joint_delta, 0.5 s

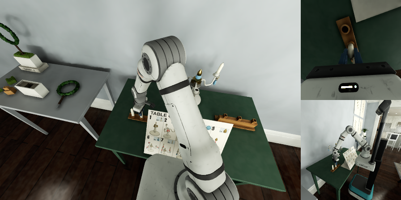R joints -41 44 110 0 26 -37, 437 333 840, 1 1 -100, -98 20 0, 19. Torso joints 545. Base. Head 13 52. Camera -3 167 1570, 60 14 -78, 23 -97 0

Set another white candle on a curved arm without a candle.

R506437510500552504496
